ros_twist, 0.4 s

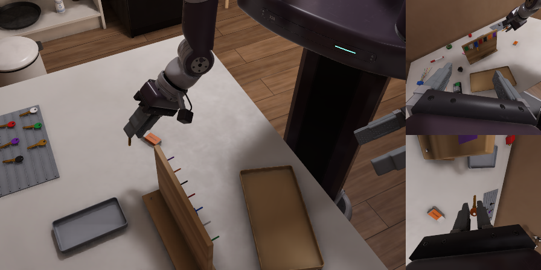R 435 -247 130, 57 -33 -75, 75 -15 64, 19. L 311 210 291, 65 -59 -47, -76 -53 -39, 94. Base. Camera 845 267 852, -52 -40 -76, -62 79 0

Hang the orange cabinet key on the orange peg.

right_twist: {linear: {x: -0.093, y: 0.123, z: 0.004}, angular: {x: -0.71, y: 0.29, z: 0.80}}
right_gripper: {position: 0.014}
left_twist: {linear: {x: 0.000, y: 0.001, z: 0.000}, angular: {x: 0.00, y: 0.00, z: 0.00}}
left_gripper: {position: 0.094}
cmd_vel: {linear: {x: 0.000, y: 0.000}, angular: {z: 0.000}}
